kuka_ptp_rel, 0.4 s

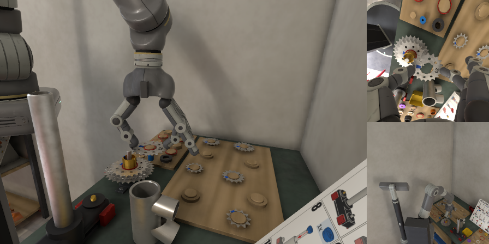R joints 63 14 26 128 -21 46 -16, 385 -255 123, 1 -1 -100, 90 -44 1, 58, tips 0 -42 168, 30 98 175, 0 39 172, -30 103 173. Torso joints 722. Camera 259 -678 320, 42 85 -31, 90 -44 4

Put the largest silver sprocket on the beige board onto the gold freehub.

PTP_REL {A1 -0.09, A2 -3.93, A3 -1.00, A4 8.94, A5 4.31, A6 -6.84, A7 6.09}
GRIP(43.0)
